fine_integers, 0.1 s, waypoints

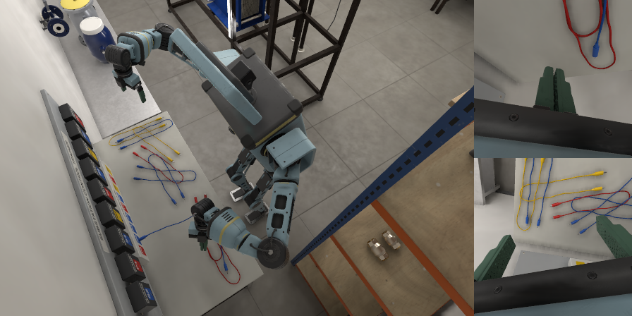R 417 -395 1143, 5 3 -100, -43 90 0, 110. L 459 307 909, 31 40 -86, -81 59 -1, 2. Base. Camera 452 580 2128, -24 -41 -88, -86 51 -1
41741,-39472,114254,-6760,30107,217,11000,45948,30653,90871,-11975,23607,3143,223,0,0,0

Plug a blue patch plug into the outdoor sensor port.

41802,-39462,114283,-6718,30011,148,11000,41765,38004,85086,-16360,21155,4523,2423,-12,5,0
